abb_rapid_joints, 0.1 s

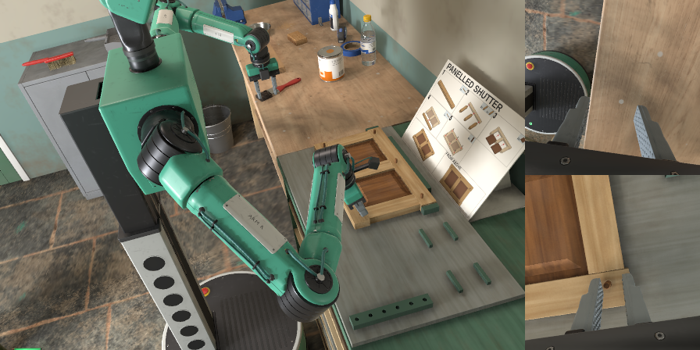R joints 44 48 -67 123 40 -87 67, 504 -198 955, 34 0 -94, 1 -100 0, 22. L joints 86 90 -102 131 -101 77 -47, 376 422 1028, 0 0 -100, 100 1 0, 50. Torso joints 766. Base. Camera 216 -1058 1870, 4 77 -64, 97 -19 -18
T_ROB_R: MoveAbsJ [44.4,48.0,-66.8,123.1,40.3,-86.8,67.1], vmax, fine, tool0;
T_ROB_R: g_MoveTo 22.3;
T_ROB_L: MoveAbsJ [85.5,89.6,-101.9,130.8,-101.3,77.4,-47.2], vmax, fine, tool0;
T_ROB_L: g_MoveTo 49.8;
Set_torso [766.1];
Set_base [0.0,0.0,0.0];

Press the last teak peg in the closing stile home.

T_ROB_R: MoveAbsJ [43.7,49.3,-66.6,123.3,40.2,-85.6,66.5], vmax, fine, tool0;
